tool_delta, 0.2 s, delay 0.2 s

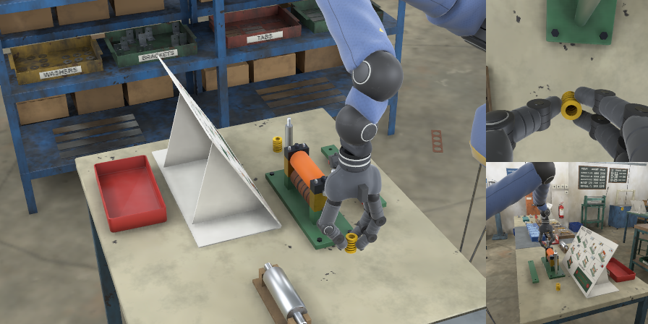R 183 954 1206, -1 100 1, 94 0 33, 12, tips 0 -17 176, 15 18 178, -15 18 178. Base. Camera 1034, -2 54 84, 100 3 0

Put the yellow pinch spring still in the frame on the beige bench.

R489499544501499500488t500508497i500494498m500493497
